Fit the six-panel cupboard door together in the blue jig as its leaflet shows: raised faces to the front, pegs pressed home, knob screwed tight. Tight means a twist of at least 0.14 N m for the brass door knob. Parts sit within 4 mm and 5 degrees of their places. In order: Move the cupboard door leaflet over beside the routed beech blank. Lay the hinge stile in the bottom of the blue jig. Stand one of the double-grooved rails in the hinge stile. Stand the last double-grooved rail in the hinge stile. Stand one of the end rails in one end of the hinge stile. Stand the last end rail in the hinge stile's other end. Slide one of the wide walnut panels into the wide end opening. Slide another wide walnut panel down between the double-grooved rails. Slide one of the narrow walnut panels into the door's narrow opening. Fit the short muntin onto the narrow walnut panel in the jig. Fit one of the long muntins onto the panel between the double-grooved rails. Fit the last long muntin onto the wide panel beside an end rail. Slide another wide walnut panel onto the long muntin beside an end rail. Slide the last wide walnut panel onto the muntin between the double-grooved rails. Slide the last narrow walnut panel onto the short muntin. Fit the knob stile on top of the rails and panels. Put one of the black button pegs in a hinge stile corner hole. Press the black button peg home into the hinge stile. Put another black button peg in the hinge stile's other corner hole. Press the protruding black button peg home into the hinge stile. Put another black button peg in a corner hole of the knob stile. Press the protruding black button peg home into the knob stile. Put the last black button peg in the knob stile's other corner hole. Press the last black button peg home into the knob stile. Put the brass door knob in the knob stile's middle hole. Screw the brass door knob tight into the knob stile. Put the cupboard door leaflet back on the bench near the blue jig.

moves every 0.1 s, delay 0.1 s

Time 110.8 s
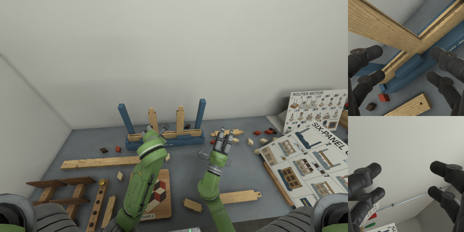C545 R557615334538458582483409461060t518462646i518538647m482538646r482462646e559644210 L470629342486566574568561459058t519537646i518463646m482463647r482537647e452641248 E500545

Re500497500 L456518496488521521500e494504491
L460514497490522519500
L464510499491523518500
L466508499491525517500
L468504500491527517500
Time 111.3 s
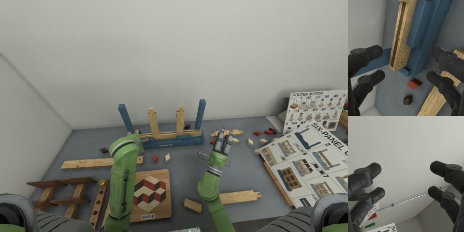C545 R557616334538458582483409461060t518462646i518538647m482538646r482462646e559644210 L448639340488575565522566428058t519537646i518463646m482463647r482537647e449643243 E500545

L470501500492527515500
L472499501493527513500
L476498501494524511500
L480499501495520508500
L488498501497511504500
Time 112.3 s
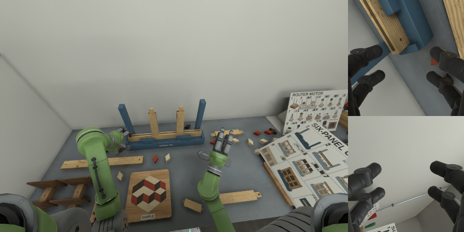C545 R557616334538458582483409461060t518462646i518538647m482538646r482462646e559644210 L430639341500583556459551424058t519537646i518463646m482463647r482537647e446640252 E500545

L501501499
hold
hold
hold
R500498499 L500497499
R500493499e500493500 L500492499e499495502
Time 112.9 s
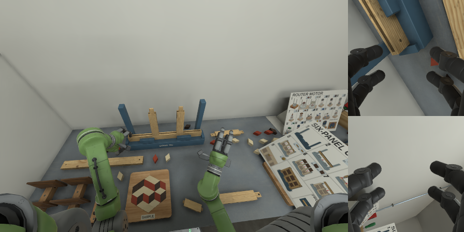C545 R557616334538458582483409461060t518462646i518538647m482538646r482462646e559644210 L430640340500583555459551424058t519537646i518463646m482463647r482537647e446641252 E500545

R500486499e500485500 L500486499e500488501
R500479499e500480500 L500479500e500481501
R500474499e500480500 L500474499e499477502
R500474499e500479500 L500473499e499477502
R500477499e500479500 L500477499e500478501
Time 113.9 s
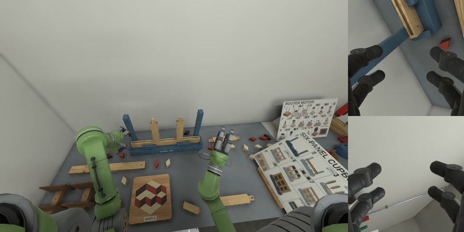C545 R557614334538458582483409461060t518462646i518538647m482538646r482462646e559645210 L431638340500583555459551424058t519537646i518463646m482463647r482537647e446641253 E500545

R501480500e499479500 L500480499e500480499
R501481500e500479500 L500481499e500480499
R500485499e500480500 L500485500e501483497
Re501488500 L500492500e501490497
R500498499
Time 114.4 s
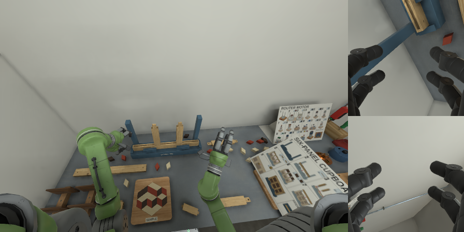C545 R557616334538458582483409461060t518462646i518538647m482538646r482462646e559645210 L430640341500583556459551424058t519537646i518463646m482463647r482537647e446642253 E500545

hold
L500499499
hold
hold
B495503502
B485511505
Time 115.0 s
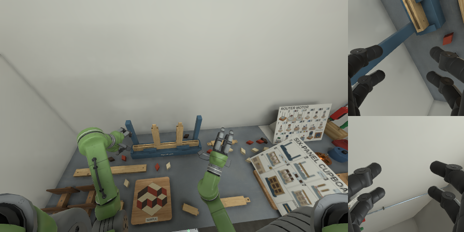C545 R557616334538458582483409461060t518462646i518538647m482538646r482462646e559644210 L430640340500583555459551424058t519537646i518463646m482463647r482537647e446641252 E500545

B474520509
B464527513
B456532516
B451536517
B451536517
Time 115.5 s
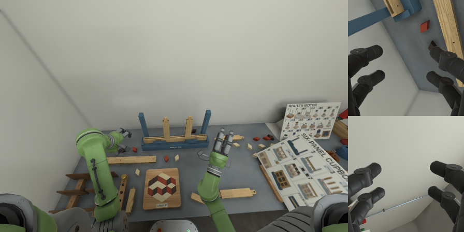C545 R557615333538458582483409461060t518462646i518538647m482538646r482462646e561644211 L430640339500583555459551424058t519537646i518463646m482463647r482537647e448641254 E500545

B456532516
B463527513
B473520510
B485511506
hold
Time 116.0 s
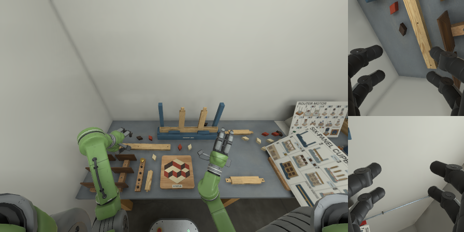C545 R558615335538457582483410461060t518462646i518538647m482538646r482462646e561644213 L431639341501583556459551424058t519537646i518463646m482463647r482537647e448641256 E500545

hold
hold
hold
hold
hold
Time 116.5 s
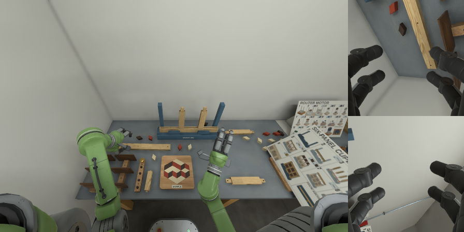C545 R557616334538458582483409461060t518462646i518538647m482538646r482462646e558644209 L430640340500583555459550424058t519537646i518463646m482463647r482537647e445641251 E500545

hold
hold
hold
hold
R505506497497506502500
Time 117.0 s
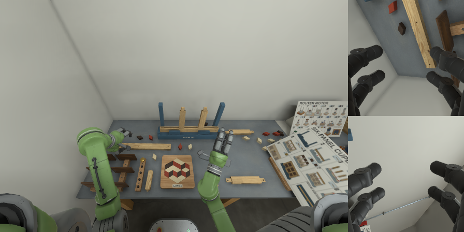C545 R558616334538458582483409461060t518462646i518538647m482538646r482462646e559644210 L430640341500583556459551424058t519537646i518463646m482463647r482537647e446641253 E500545

R509511492493512504500
R513516490488518505500
R515520489485522506500
R515524490482524508500
R516527492480524509500
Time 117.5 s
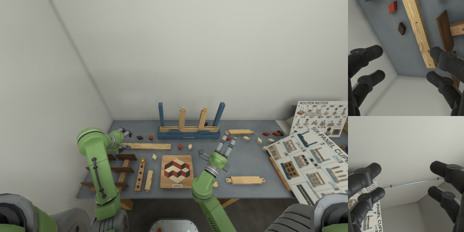C545 R564624330562476574482403483060t518462646i518538647m482538646r482462646e562645215 L430640341500583556459551424058t519537646i518463646m482463647r482537647e446641253 E500545

R516528493479523509500
R516529493479521509500
R517532493478520511500
R519534493476518512500
R521537494475514513500
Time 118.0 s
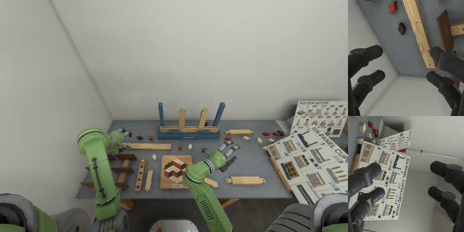C545 R574641326587512548500403525060t518462646i518538647m482538646r482462646e556649228 L430640340500583555459551424058t519537646i518463646m482463647r482537647e446641252 E500545

R522540494475511515500
R524542494474507517500
R525542493475502518500
R526540492477497519500
R527538490478493521500
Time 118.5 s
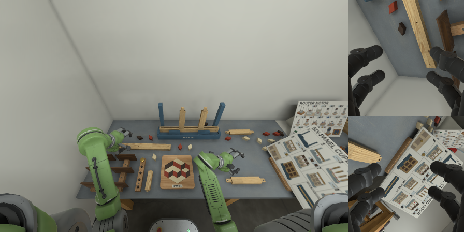C545 R586664322583552522528429564060t518462646i518538647m482538646r482462646e550649235 L430640340500583555459551424058t519537646i518463646m482463647r482537647e446641252 E500545

R527535489480490522500
R527532489482488522500
R526528489484485522500
R524525489486484522500
R522521490488483522500
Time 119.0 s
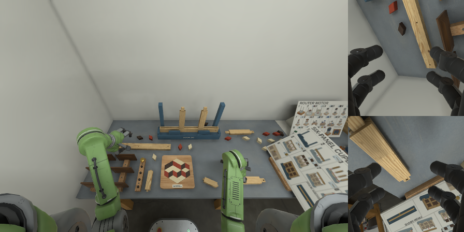C545 R599683317551585512531469590060t518462646i518538647m482538646r482462646e547649237 L430640340500583555459551424058t519537646i518463646m482463647r482537647e446641252 E500545

R520518490489482522500
R517515492490482522500
R514512493490483522500
R510508495492485519500
R506505497494487515500
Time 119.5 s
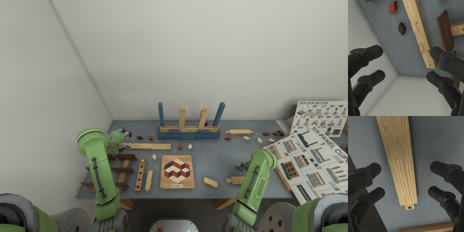C545 R607692313511599504508495600060t518462646i518538647m482538646r482462646e553648249 L430640340500583555459551424058t519537646i518463646m482463647r482537647e446641252 E500545

R502502499497493509500
hold
hold
hold
hold
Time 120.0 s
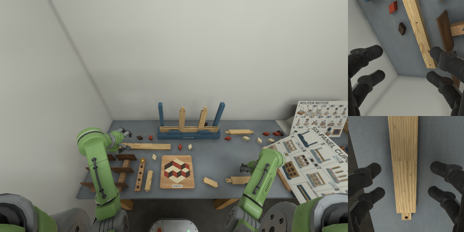C545 R608693312500600500499500600060t518462646i518538647m482538646r482462646e559646255 L430640340500583555459551424058t519537646i518463646m482463647r482537647e446641252 E500545

R499500499
hold
R499500499
hold
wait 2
R499509498
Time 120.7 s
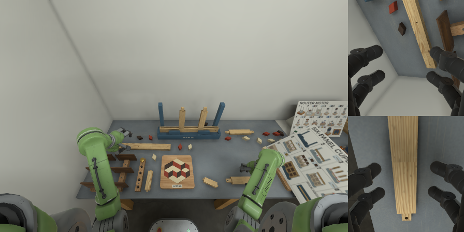C545 R608694312500600500499500600060t518462646i518538647m482538646r482462646e559646255 L430640340500583555459551424058t519537646i518463646m482463647r482537647e446641252 E500545

R499518497499500500500
R499522497
R500520499
R500516499
R500512499
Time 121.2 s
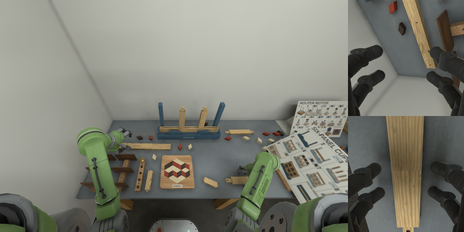C545 R607702312499600499499501600060t518462646i518538647m482538646r482462646e558648254 L430640340500583555459551424058t519537646i518463646m482463647r482537647e446641252 E500545

R499507499
hold
hold
hold
R500499499t500505500i500495500m500495500r500505500
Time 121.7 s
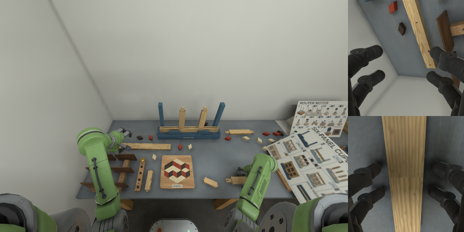C545 R607706312500600499499501600060t518462646i518538647m482538646r482462646e558648253 L430640340500583555459551424058t519537646i518463646m482463647r482537647e446641252 E500545

hold
Ri500495500m500495500r500505500
Rt500505500i500495500m500495500r500505500
Ri500495500m500495500r500505500
Rt500504500i500495500m500495500r500505500
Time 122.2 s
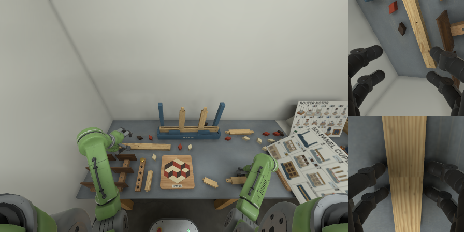C545 R607706312500600499499501600048t518468646i518532647m482532647r482468646e558648253 L430640340500583555459551424058t519537646i518463646m482463647r482537647e446641252 E500545

Rt500504500i500494500m500495500r500505500
Rt500504500i500494500m500495500r500505500
Rt500504500i500494500m500495500r500505500
Rt500504500i500498499m500495500r500505500
Rt500505499i500491497m500492498r500508498
Rt500515495i500476491m500478492r500522492
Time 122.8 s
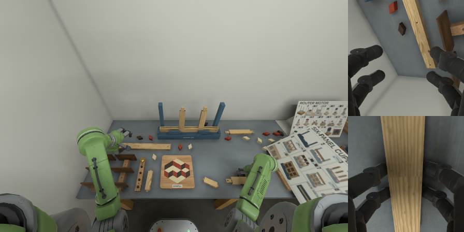C545 R607706312500600499499501600036t518474647i518526647m482526647r482474647e558648253 L430640340500583555459551424058t519537646i518463646m482463647r482537647e446641252 E500545

Rt500524490i500463483m500464483r500535483
Rt500527488i500462481m500462481r500538481
Rt500526489m500463482r500537482
Rr500536483
hold
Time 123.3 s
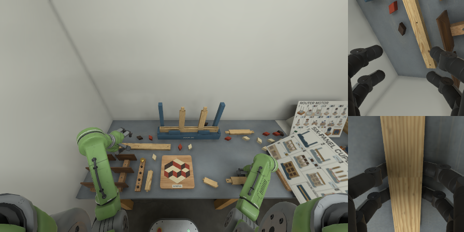C545 R607706312500600499499501600032t518476646i518524646m482524646r482476646e558648253 L430640340500583555459551424058t519537646i518463646m482463647r482537647e446641252 E500545

hold
R500490499
R499480499501500500500
R499473501505501502500
R498470504510503506500
R496466513517506511500
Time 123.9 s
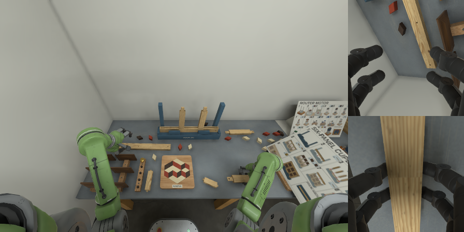C545 R607697312498600504501496600032t518476646i518524646m482524646r482476646e558647253 L430640340500583555459551424058t519537646i518463646m482463647r482537647e446641252 E500545

R493464523522509514500e506498499
R491463530523510515500e507498501
R489463534522509515500e507498502
R488464537521510515500e506497503
R487466538519510515500e504498503
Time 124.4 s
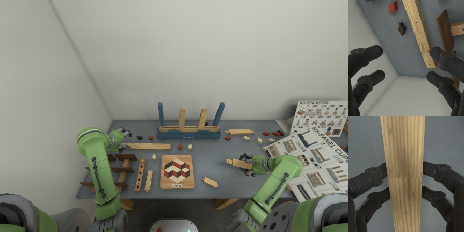C545 R602678328478588542521462590032t518476646i518524646m482524646r482476646e560645253 L430639340500583555459551424058t519537646i518463646m482463647r482537647e446641252 E500545

R487467539518511516500e503499503
R486468540518511516500e501501503
R485470541518512516500
R485472541517512517500
R484474543517513518500
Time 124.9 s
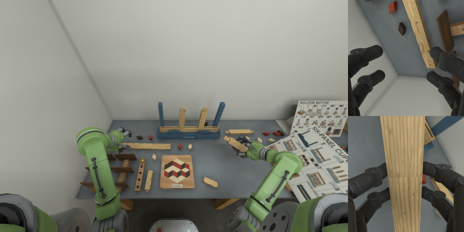C545 R595661350468562572551447568032t518476646i518524646m482524646r482476646e561645254 L430639340500583555459551424058t519537646i518463646m482463647r482537647e446641252 E500545

R484477544516514519500
R483479545516516520500
R482481546516516521500
R483485545515517523500
R484489543514517524500
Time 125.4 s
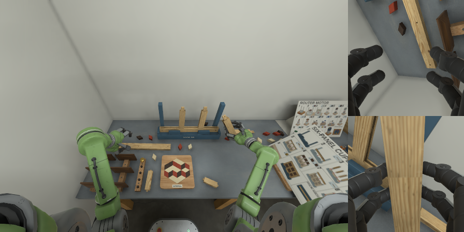C545 R586649375473528592583458537032t518476646i518524646m482524646r482476646e559646256 L430639340500583555459551424058t519537646i518463646m482463647r482537647e446641252 E500545

R485492540513518525500
R486496535511517525500
R490499525509515522500
R494501516507512518500
R496502507504507511500
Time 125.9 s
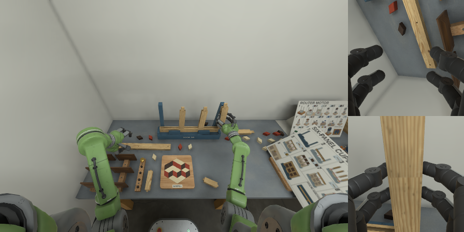C545 R580646393495503600600494505032t518476646i518524646m482524646r482476646e555647259 L430639340500583555459551424058t519537646i518463646m482463647r482537647e446640252 E500545

R498500502
hold
hold
hold
R499502505
R499506510
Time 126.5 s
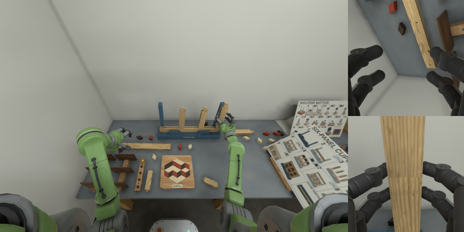C545 R580646395499500600600500501032t518476646i518524646m482524646r482476646e554647260 L430639340500583555459551424058t519537646i518463646m482463647r482537647e446641252 E500545

R500507509
R500507504
R500507500
R500506499
R500504499
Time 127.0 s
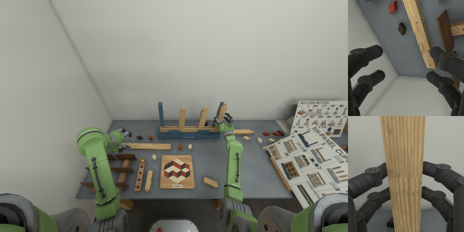C545 R580650398499500600600500501032t518476646i518524646m482524646r482476646e555647263 L430639340500583555459551424058t519537646i518463646m482463647r482537647e446640252 E500545

hold
hold
R500507499500499500500
R500514499
R500515499
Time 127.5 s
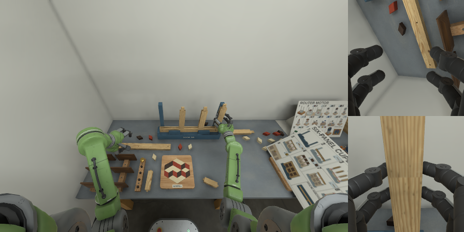C545 R580652399498500600600500502032t518476646i518524646m482524646r482476646e556647263 L430639340500583555459551424058t519537646i518463646m482463647r482537647e446641252 E500545

R499512499
R499506499
hold
hold
R500500499
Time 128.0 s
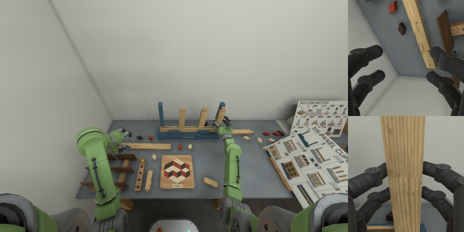C545 R580658399498500600600500502032t518476646i518524646m482524646r482476646e556648264 L430639340500583555459551424058t519537646i518463646m482463647r482537647e446641252 E500545

Rt500520493i500471489m500471488r500528489
Rt500507498i500490497m500490497r500510497
Rt500499500i500501500m500501500r500499500
Rt500499500m500501500
Rt500498500i500501500m500501500r500499500
Rt500498500i500501500m500501500r500499500
Rt500494500i500506500m500505500r500494500
Rt500490500i500511500m500511500r500488500
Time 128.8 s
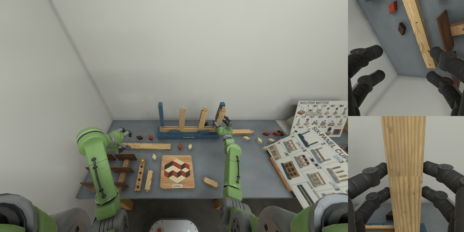C545 R580658399498501600600500502039t518472646i518527646m482527646r482473646e556648264 L430639340500583555459551424058t519537646i518463646m482463647r482537647e446640252 E500545

Rm500509500
Ri500506500r500494500
Ri500502500
hold
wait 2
R500498485
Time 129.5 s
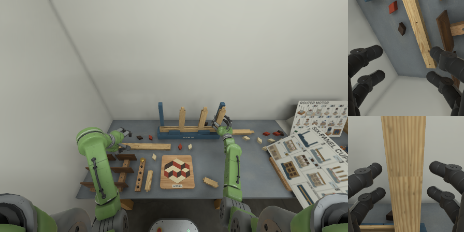C545 R580658399498501600600500502058t518463646i518537646m482537646r482463646e556648264 L430639340500583555459551424058t519537646i518463646m482463647r482537647e446641252 E500545

R500497470499499499500
R501498463497497496500
R505497464495495493500
R514503468489490487500
R524511473484486481500
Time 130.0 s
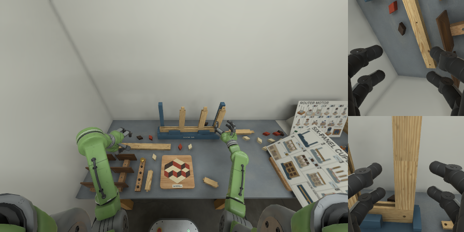C545 R581657384493507599599493508058t518463646i518537646m482537646r482463646e553650253 L430639340500583556459551424058t519537646i518463646m482463647r482537647e446641252 E500545

R533517476481485479500
R537520476479485479500
R540521474478485480500
R541521473478484480500
R540521473477484481500
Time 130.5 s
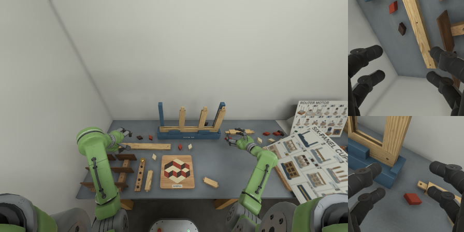C545 R599668370477546586585466541058t518463646i518537646m482537646r482463646e561647257 L430639340500583555459551424058t519537646i518463646m482463647r482537647e446640252 E500545

R538520474476485481500
R537519475475486482500
R536519476474486483500
R535519476473486483500
R534519476473486483500
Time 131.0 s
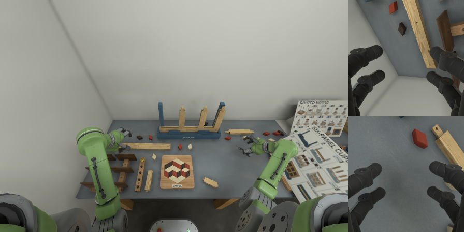C545 R619681356479584551558468575058t518463646i518537646m482537646r482463646e576639269 L430639340500583555459551424058t519537646i518463646m482463647r482537647e446641252 E500545

R533519476473486484500
R532518476473487485500
R529516478476490487500
R524513482482492490500
R513507489489495494500
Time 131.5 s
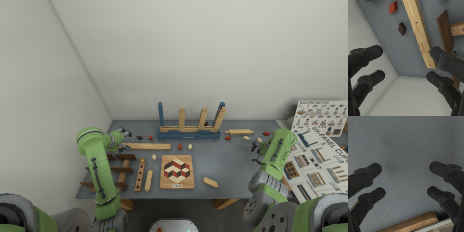C545 R636691343496600506534495594058t518463646i518537646m482537646r482463646e585629281 L430639340500583555459551424058t519537646i518463646m482463647r482537647e445640252 E500545

R504501495
hold
R498499499500500499500
hold
R499499499 B500499501
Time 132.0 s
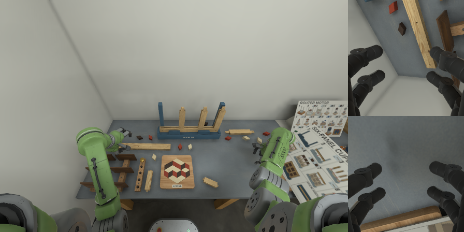C545 R638693341500600500531500595058t518463646i518537646m482537646r482463646e587627284 L430639340500583555459551424058t519537646i518463646m482463647r482537647e445641252 E500545

B502494508
B507483520
B513470534
B518460546
B521453555
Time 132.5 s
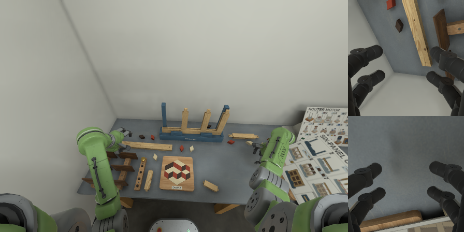C545 R640691342501600500531499595058t518463646i518537646m482537646r482463646e588627283 L431639341501583556460551424058t519537646i518463646m482463647r482537647e447641254 E500545

B523449560
B524448561
B522451558
B519458550
B515467540
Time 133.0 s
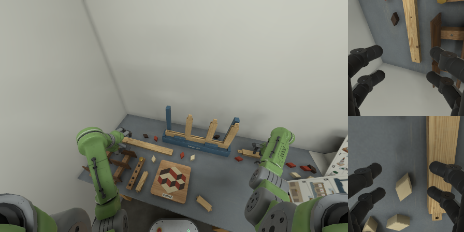C545 R637693341500600500531501595058t518463646i518537646m482537646r482463646e583627281 L429639340500583555459550424058t519537646i518463646m482463647r482537647e442640252 E500545

B510478527
B504490512
hold
hold
hold
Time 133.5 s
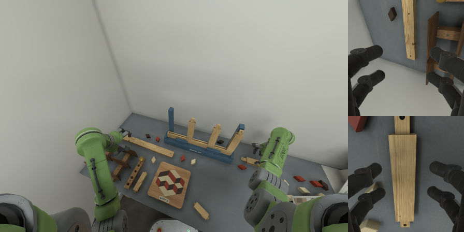C545 R637693341500600500531500595058t518463646i518537646m482537646r482463646e585628283 L429639339500583555459551424058t519537646i518463646m482463647r482537647e445640251 E500545

hold
hold
hold
hold
hold
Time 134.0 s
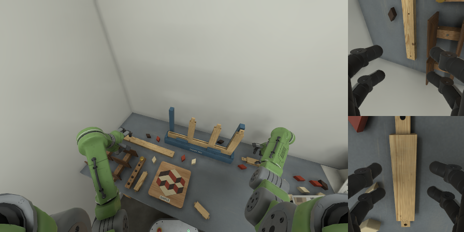C545 R638693341500600500531500595058t518463646i518537646m482537646r482463646e586627284 L430639340500583555459551424058t519537646i518463646m482463647r482537647e445640252 E500545

hold
hold
R498508498t500499500i500501500m500501500r500499500
R497519497501501500500
R497523497
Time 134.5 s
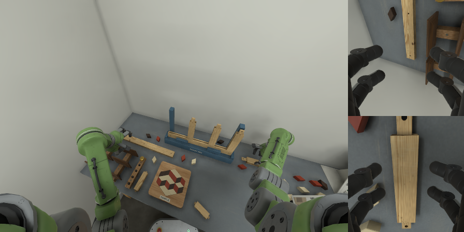C545 R638695341500600500531500595059t518463646i518537646m482537646r482463646e587627284 L430639340500583556459551424058t519537646i518463646m482463647r482537647e446641252 E500545

R499520498
R499516499
R499512499
R498506499
hold
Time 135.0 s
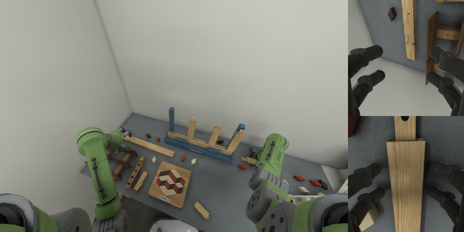C545 R638705340500600500532500595059t518462646i518538646m482537646r482462646e586628284 L430639340500583555459551424058t519537646i518463646m482463647r482537647e445640252 E500545

R499499499
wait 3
Rt500505501i500495501m500495501r500505501
Ri500495501
Ri500495500m500495500
Rt500505500i500494500m500495500r500505500
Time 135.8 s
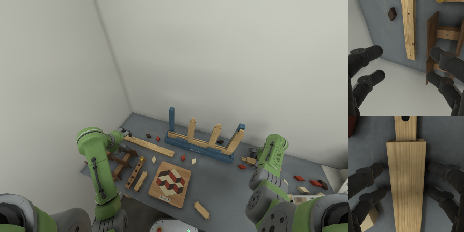C545 R638705340500600501532499595053t518466647i518535647m482535647r482465647e586629284 L430639340500583555459551424058t519537646i518463646m482463647r482537647e445640252 E500545

Rt500505500i500494500m500494500r500505500
Rt500506500i500494500m500495500r500505500
Rt500505500i500494500m500495500r500505500
Rt500505500i500494500m500495500r500505500
Rt500505500i500498500m500495500r500505500
